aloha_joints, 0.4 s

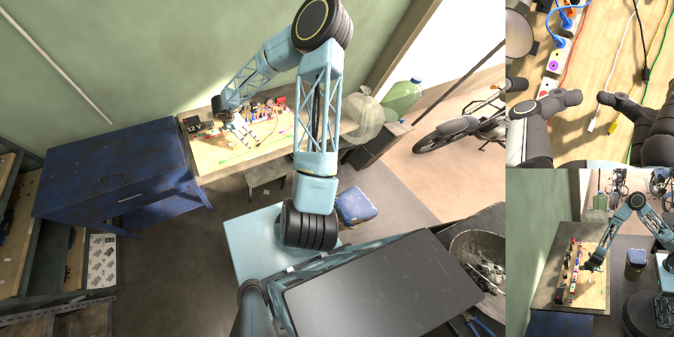R joints 27 48 48 115 94 -56 59, 713 9 98, 28 -36 -89, -93 -34 -15, 20, tips 0 -22 158, 30 125 157, 0 21 160, -30 124 158. Torso joints 554. Camera 4 181 850, 49 -17 -86, -33 -94 0
[0.468, 0.842, 0.845, 2.016, 1.637, -0.984, 1.024, 0.13, 0.000, -0.022, 0.158, 0.030, 0.125, 0.157, 0.000, 0.021, 0.160, -0.030, 0.124, 0.158, 0.554]

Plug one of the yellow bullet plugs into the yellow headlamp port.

[0.650, 0.869, 1.008, 2.067, 1.979, -0.860, 0.983, 0.13, 0.000, -0.022, 0.158, 0.030, 0.125, 0.157, 0.000, 0.021, 0.160, -0.030, 0.125, 0.157, 0.554]
